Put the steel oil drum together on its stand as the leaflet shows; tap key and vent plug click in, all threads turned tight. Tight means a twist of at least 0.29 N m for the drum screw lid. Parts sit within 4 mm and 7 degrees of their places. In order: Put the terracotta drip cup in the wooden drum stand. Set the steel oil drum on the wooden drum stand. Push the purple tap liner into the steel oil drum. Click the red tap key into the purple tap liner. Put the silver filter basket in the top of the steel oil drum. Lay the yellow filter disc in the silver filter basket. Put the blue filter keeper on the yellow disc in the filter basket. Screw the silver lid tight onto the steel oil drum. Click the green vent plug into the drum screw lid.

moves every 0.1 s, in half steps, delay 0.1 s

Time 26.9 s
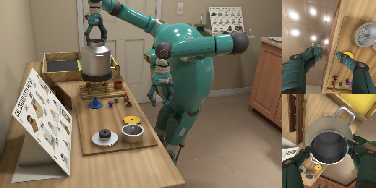C525 R446600620499600501563500577087t500447645i512551647m488551647e464564688 L528641521500600500408499461037t500528646i512473647m488473647e602572524

R502520500
R502520500
R502520500
hold
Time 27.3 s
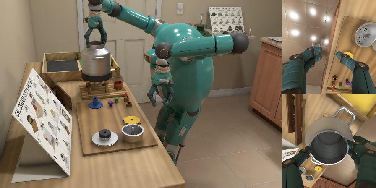C525 R445604620499600501564500577087t500446645i512551646m488551646e463567689 L528641521500600500408499461037t500528646i512473647m488473647e602572524

hold
hold
hold
R504516500 L479502516500502500500
L457506536500504500500
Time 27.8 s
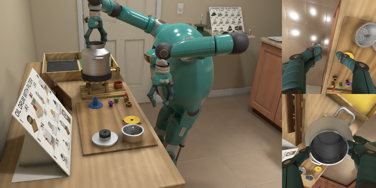C525 R445604620499600501564500577087t500446645i512551646m488551646e463567689 L528641521500600500408500461037t500528646i512473647m488473647e602572524

L438510551500508500500
L427512560500510500500
L421514565500510502500
L421514565500510502500
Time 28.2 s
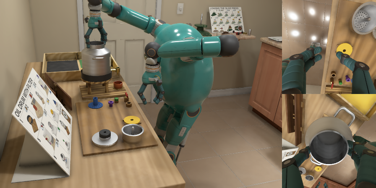C525 R445604620499600501564500577087t500446645i512551646m488551646e463567689 L516644532500600500406500466037t500528646i512473647m488473647e588574518

L421516565500510500500
L419516565500510500500
L419516565500510502500e392518501
L421518565500512502500
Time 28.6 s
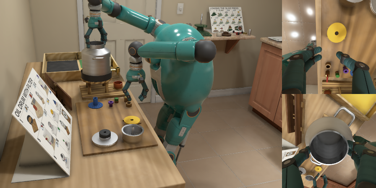C525 R445604620499600501564500577087t500446645i512551646m488551646e463567689 L496648548500600500404500474037t500528646i512473647m488473647e558581514

L421520567500512502500
L423522564500510500500
L427522560500508500500
L434526553500508502500
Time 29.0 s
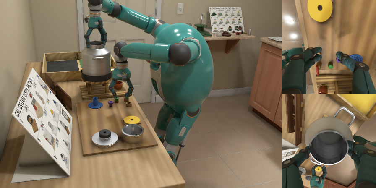C525 R445604620499600501564500577087t500446645i512551646m488551646e463567689 L479653563501600500402501482037t500528646i512473647m488473647e536586519

L451528540500506502500
L472526524500504502500
L489516509
hold
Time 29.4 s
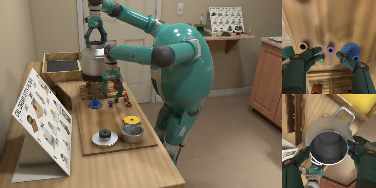C525 R445604620499600501564500577087t500446645i512551646m488551646e463567689 L470658570500600500401500485037t500528646i512473647m488473647e527589523

L500500500
L500500500
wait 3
L496508500
L494518500
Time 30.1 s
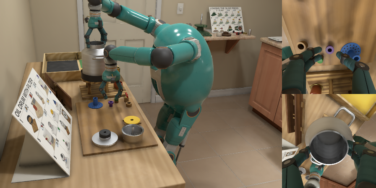C525 R445603620499600501564500577087t500446645i512551646m488551646e463567689 L469659570499600500401499486037t500528646i512473647m488473647e527590523

L494522500
L496522498t500495500i500504500m500504500
L498520498i500505500m500505500e496502502
L500516500t500495500i500505500m500505500
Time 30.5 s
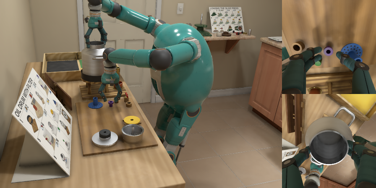C525 R445604620499600501564500577087t500446645i512551646m488551646e463567689 L468664570500600500401500486033t500525646i512475647m488475647e525592524

L500508500t500495500i500505500m500505500
Lt500495500i500505500m500505500
Lt500495500i500505500m500505500
Lt500499500i500501500m500505500
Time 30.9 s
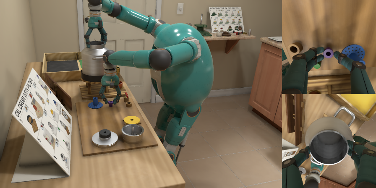C525 R445604620499600501564500577087t500446645i512551646m488551646e463567689 L468665570499600500401499486023t500520646i512480647m488480647e525592524

R502518498 Lt500498499i500501499m500501499
Lt500488495i500509497m500507497
Lt500480492i500515495m500513495
Lt500481492i500515495m500514495
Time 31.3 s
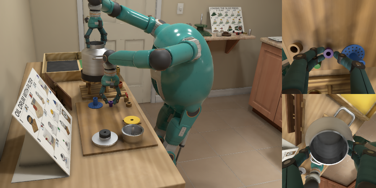C525 R445604620499600501564500577087t500446645i512551646m488551646e463567689 L468665570499600500401499486020t500519645i512481646m488482646e525592524

L498496500
L500474500500498500500i500515494
L500448504500492500500
L508428519500476500500
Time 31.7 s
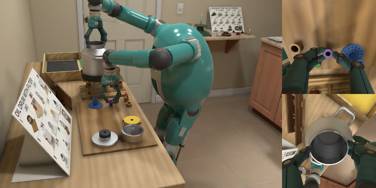C525 R445604620499600501564500577087t500446645i512551646m488551646e463567689 L468663570500600500401500485017t500517645i512482646m488483646e526591524

L519420539500458498500
L529428560500448498500
L534440575500444500500
L531450584500442500500t500480491i500517493m500515494
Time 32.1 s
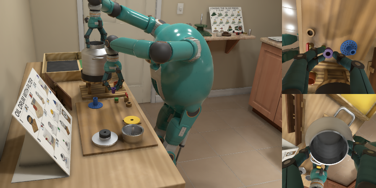C525 R445604620499600501564500577087t500446645i512551646m488551646e463567689 L473645581500600500411500454017t500517645i512482646m488483646e523582527

L527456588500440500500t500478489i500519492m500517493e461462541
L517458591500440500500t500476488i500521492m500519492
L508456594500438500500
L495456593500438498500
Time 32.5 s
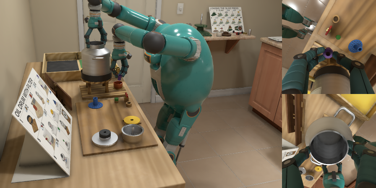C525 R445604620499600501564500577087t500446645i512551646m488551646e463567689 L478636598500600500435499424017t500517645i512482646m488484646e517576534

L487460591500442500500i500521491
L481468590502448500500
L481476582502454500500
L485498559500466500500
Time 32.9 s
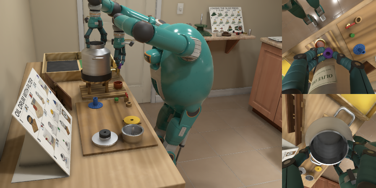C525 R445604620499600501564500577087t500446645i512551646m488551646e463567689 L476628618501600500473500404016t500517645i512482646m488484646e506569550

L491516533500478502500
L495516512
L498506502502496500500
L500502500
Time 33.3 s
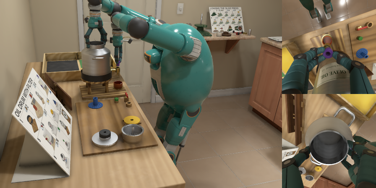C525 R445604620499600501564500577087t500446645i512551646m488551646e463567689 L474629627500600500491500400016t500517645i512482646m488484646e501568558

hold
hold
L500506502501502514500
L502512506502502526500
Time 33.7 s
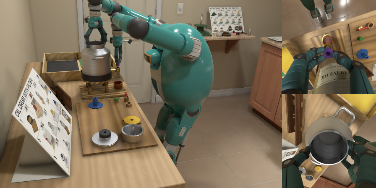C525 R445604620499600501564500577087t500446645i512551646m488551646e463567689 L474629627499600500492500400016t500517645i512482646m488484646e501568558

L506512504504500530500
L508512499506500528500
L506510498505500518500e513492485
L502508500
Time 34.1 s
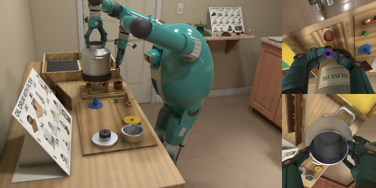C525 R445604620499600501564500577087t500446645i512551646m488551646e463567689 L475632628479598504491502400016t500517645i512482646m488484646e504566554

L502506500
L502504500500500498500
L500504500497500488500
L496504500498500476500
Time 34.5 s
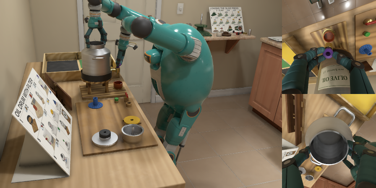C525 R445604620499600501563500577087t500446645i512551646m488551646e463567689 L475632628481598503492502400016t500517645i512482646m488484646e504566554

L490504501498500470500
L490506501498502472500
L492510501498502480500
L496512500499500488500
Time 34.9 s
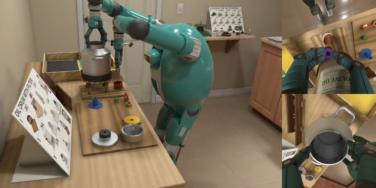C525 R445604620499600501563500577087t500446645i512551646m488551646e463567689 L473633628499600502491502400016t500517645i512482646m488484646e501569557

hold
L500508500
hold
hold
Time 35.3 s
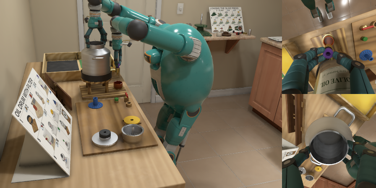C525 R445604620499600501564500577087t500446645i512550646m488550646e463567689 L473634628501600502492502400016t500517645i512482646m488484646e501570558

L500502500496498498500t500488495i500511496m500509497
L500498502496498500500t500501500i500501500m500501500
L500498502496500500500t500501500i500499500m500499500
L500496500498502500500t500502500i500497500m500497500
L500488498t500502500i500496500m500496500
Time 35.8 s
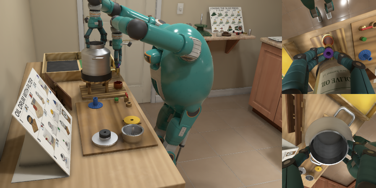C525 R445604620499600501564500577087t500446645i512550646m488550646e463567689 L473633628501600500493500400020t500519645i512481646m488483646e500569559

L500480500
L500484502t500502500m500498500
L500492502t500502500m500498500
Lt500502500m500498500
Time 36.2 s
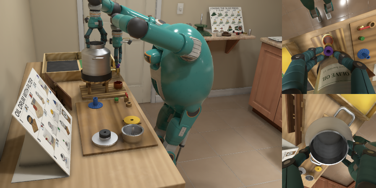C525 R445604620499600501564500577087t500446645i512550646m488550646e463567689 L473630628501600500492500400026t500522645i512478646m488480646e501568559

Lt500502500
Lm500498500
hold
Lt500496500i500504500m500503500
Lm500507500
L500500500502498502500t500496500i500504500m500504500
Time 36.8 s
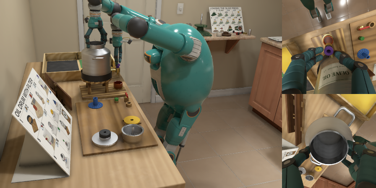C525 R445604620499600501564500577087t500446645i512550646m488550646e463567689 L473630628501600500492500400028t500523645i512478646m488477646e501567560

Lt500496500i500504500m500504500
L500502500500502500500t500496500i500504500m500504500
Lt500498500i500501500m500501500
L498502500500498500500t500490497i500508498m500507498
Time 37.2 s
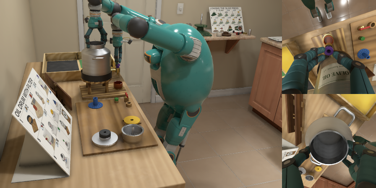C525 R445604620499600501564500577087t500446645i512550646m488550646e463567689 L473630628500600500492500400017t500518645i512483646m488483646e501567559

L500504498500498500500t500498500i500502500m500502500
L500508498500502500500t500490496i500508497m500508497
L500514500t500503501i500499501m500499501
L500518500t500504502
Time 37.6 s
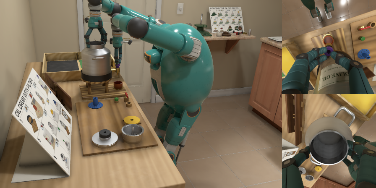C525 R445604620499600501564500577087t500446645i512550646m488550646e463567689 L473631628500600500492500400004t500511643i512489645m488489645e501568559

L500524500i500496502
L500530498i500494503m500495503
L500532498t500503502i500493504m500494504
L500532498t500504502i500492504m500493504
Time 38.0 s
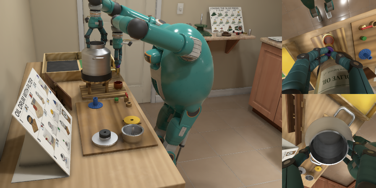C525 R445603620499600501563500577087t500446645i512550646m488550646e463567689 L473633629500600500492500400006t500513645i512490645m488490645e500569559

L500530498i500492504m500492504
L500534498i500490504m500491504
Li500489504m500490504
Lt500503501i500488505m500488505
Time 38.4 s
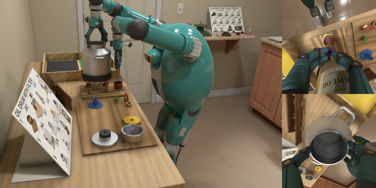C525 R446603620499600500563501577087t500446645i512551646m488551646e463567689 L473634629499600501492501400007t500514645i512491644m488491644e500570559

Li500487505m500487505
R498518498 Li500486506m500486506
L498530496i500485506m500485506
L500514498t500504502i500484506m500484506
R498516498 L500494498i500483507m500483507
L502476498500506498500t500501501i500483506
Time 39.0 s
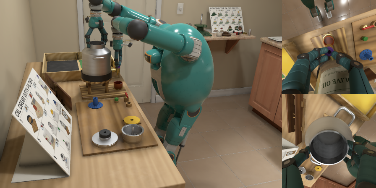C525 R446603620499600500563501577087t500446645i512551646m488551646e463567689 L473634628499600501492500400010t500516646i512489645m488490645e500570559

L503464492502514500500t500502499i500483503m500490501
L515470461506530500500i500501498m500502497
L526492430508548495500i500507496m500506496
R502518498 L531518415507556493500i500509496
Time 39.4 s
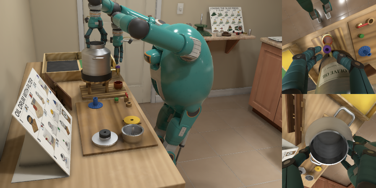C525 R445603620499600501563500577087t500446645i512550646m488550646e463567689 L475628625500600503480502402028t500519646i512472650m488476649e503568554

L529536417509560493500i500505498
R502520500 L528546422509560493500
L528548424507562491500m500501500
L526550426507562491500
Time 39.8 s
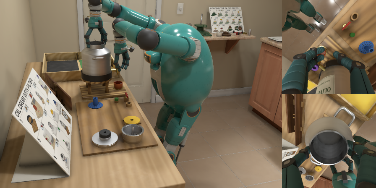C525 R445604620499600501564500577087t500446645i512550646m488550646e463567689 L481634607506599508440510420022t500520646i512481647m488481647e513577537

L524554428507560491500
L525556434505556492500e535530465
L521556442503550492500
L515550461502536494500
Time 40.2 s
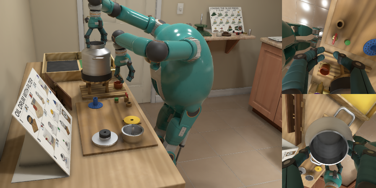C525 R445604620499600501564500577087t500446645i512550646m488550646e463567689 L488647590517598508411518459021t500520646i512481647m488481647e524586525

L506538479500522496500
L501522492500510498500
L500510498
hold
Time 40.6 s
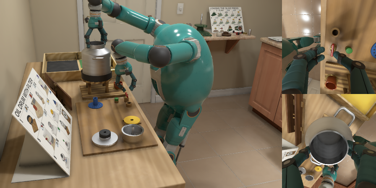C525 R445604620499600501564500577087t500446645i512550646m488550646e463567689 L490653586520598505406521472021t500520646i512481647m488481647e524589524

hold
hold
hold
L496510502500502500500
L492520505
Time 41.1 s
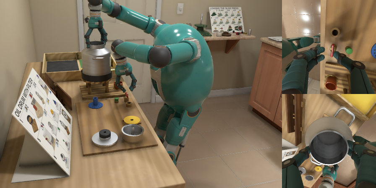C525 R445604620499600501564500577087t500446645i512550646m488550646e463567689 L489654586520598505406521472021t500520646i512481647m488481647e524590525

L494526504500502500500
L496528502500502502500t500495500i500504500m500505500
L498524500i500505500
L498520500t500495500i500505500m500505500
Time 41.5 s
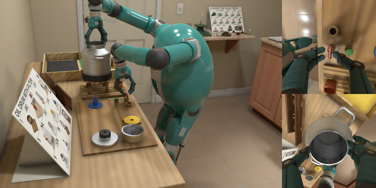C525 R445604620499600501564500577087t500446645i512550646m488550646e463567689 L488659586519598505406520474017t500517646i512483647m488483647e523592525

Lt500495500i500505500m500506500
L500504502t500495500i500505500m500505500
Lt500495500i500505500m500506500
Lt500499500i500506500m500506500
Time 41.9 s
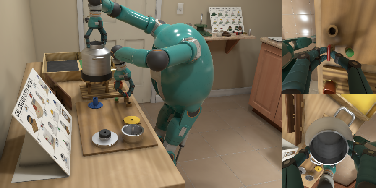C525 R445604620499600501564500577087t500446645i512550646m488550646e463567689 L488661587519598505406520474006t500512646i512488647m488489647e523593525

Lt500496498i500503499m500503499
Lt500490495i500506496m500507496
Lt500484492i500510494m500510494
Lt500484492i500511495m500511494
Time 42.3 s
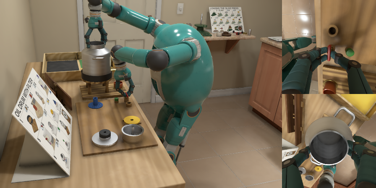C525 R445604620499600501564500577087t500446645i512550646m488550646e463567689 L488661587519598505406520474004t500511646i512490646m488491647e523593525

L500496500m500511495
L500474500t500485493
L500448500500506498500
L500440506500528498500
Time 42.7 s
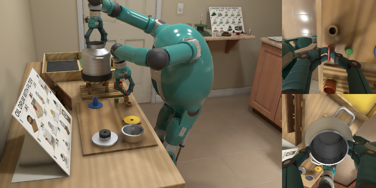C525 R445604620499600501564500577087t500446645i512551646m488550646e463567689 L488655587519598505405520475003t500510645i512490646m488491646e523591525

L499446512500550500500
L498452520500562500500
L498458526500566498500e468478529
L496464530500566498500
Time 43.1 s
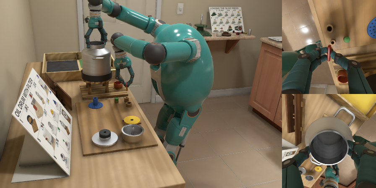C525 R445604620499600501564500577087t500446645i512550646m488550646e463567689 L488646590520598497403520511003t500510645i512490646m488491646e519587528

L497468532500564500500
L499470534500564500500
L499472536500564498500e471484534
L497476536502564498500e477466536
